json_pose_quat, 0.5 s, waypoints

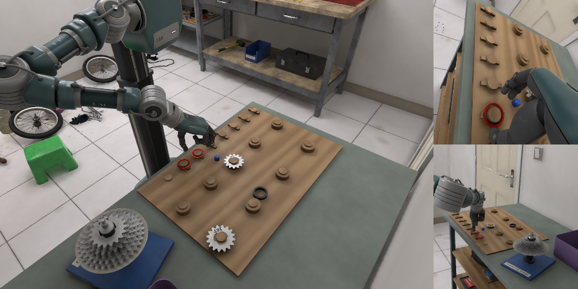R 382 -210 55, 1 0 -100, 59 81 1, 57, tips 15 11 124, 24 83 125, 7 83 126, -10 40 66, -21 39 59. Base. Camera 815 -719 653, -42 61 -67, 84 55 -4
{"arm": {"position": [0.382, -0.210, 0.055], "rotation": [0.004, 0.312, 0.950, 0.001], "gripper": 0.057, "thumb": [0.015, 0.011, 0.124], "index": [0.024, 0.083, 0.125], "middle": [0.007, 0.083, 0.126], "ring": [-0.010, 0.040, 0.066], "little": [-0.021, 0.039, 0.059]}, "base": [0.000, 0.000, 0.000]}

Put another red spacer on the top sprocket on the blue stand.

{"arm": {"position": [0.383, -0.213, 0.025], "rotation": [0.007, 0.308, 0.951, 0.003], "thumb": [0.015, 0.010, 0.124], "index": [0.023, 0.083, 0.125], "middle": [0.006, 0.082, 0.125], "ring": [-0.010, 0.040, 0.065]}}
